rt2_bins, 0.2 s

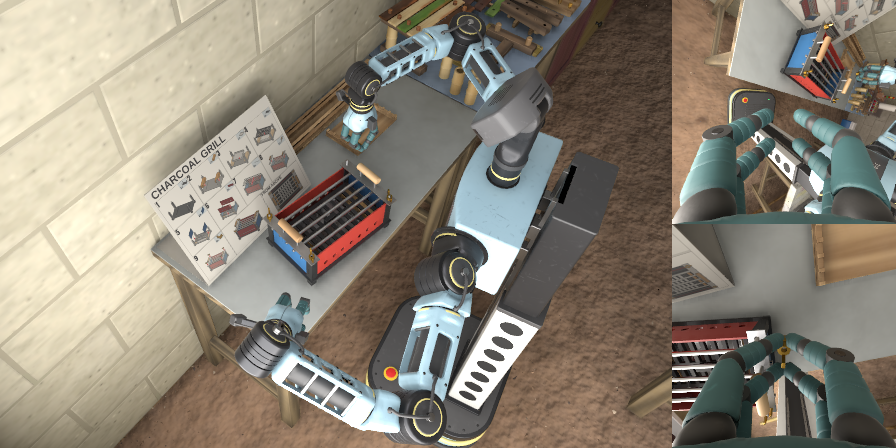R 436 -140 975, -1 -1 -100, -38 -92 1, 0, tips 19 -6 130, 19 8 130, -19 5 130, -19 -6 130. L 302 433 1100, 13 -63 -77, 14 -76 64, 20, tips 19 18 131, 19 -18 131, -19 -18 131, -19 18 131. Base. Camera 27 850 2157, 24 -51 -83, -89 -46 3

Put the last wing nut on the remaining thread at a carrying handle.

0 131 141 124 128 129 136 255 128 128 128 129 129 128 128 128 128 128 128 128 128 128 128 128 128 128 209 128 128 128 128 128 128 128 128 128 128 128 128 128 128 128
